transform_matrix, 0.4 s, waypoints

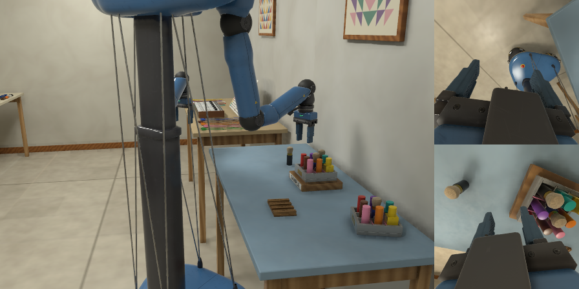R 448 -323 161, 0 -1 -100, -25 -97 1, 49. L 424 375 162, 0 0 -100, 0 -100 0, 94. Base. Camera -1134 -1075 625, 76 59 -27, 61 -79 -1
right matrix: 0.969 -0.247 -0.001 0.448 -0.247 -0.969 -0.009 -0.323 0.001 0.009 -1.000 0.161; gripper: 0.049
left matrix: 1.000 0.001 -0.001 0.424 0.001 -1.000 0.001 0.375 -0.001 -0.001 -1.000 0.162; gripper: 0.094
base: 0.000 0.000 0.000

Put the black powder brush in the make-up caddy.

right matrix: 0.965 -0.262 -0.003 0.512 -0.262 -0.965 0.003 -0.236 -0.004 -0.002 -1.000 0.135
left matrix: 1.000 0.001 0.000 0.424 0.001 -1.000 0.000 0.375 0.000 0.000 -1.000 0.162
